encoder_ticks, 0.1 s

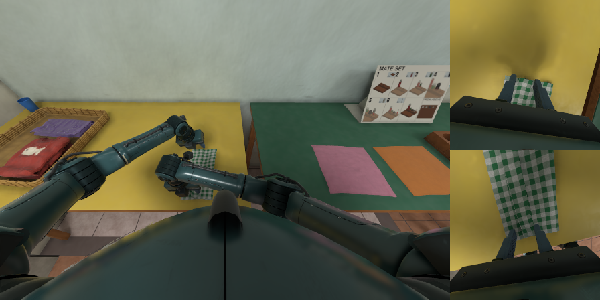R joints 43 -13 -77 72 29 -99 76, 368 130 33, 16 -10 -98, 0 -99 10, 37. L joints 53 25 -67 69 54 -60 42, 597 128 34, 34 -21 -92, -1 -98 22, 36. Torso joints 444. Base. Head 0 50. Camera 107 0 588, 64 0 -77, 0 -100 0
2541,1898,1176,2870,2378,925,2911,37,2651,2336,1287,2833,2663,1370,2522,36,444,0,0,2048,2048,2616

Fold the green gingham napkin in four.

2550,1902,1188,2898,2385,895,2914,41,2660,2348,1293,2865,2665,1345,2535,40,444,0,0,2048,2048,2614
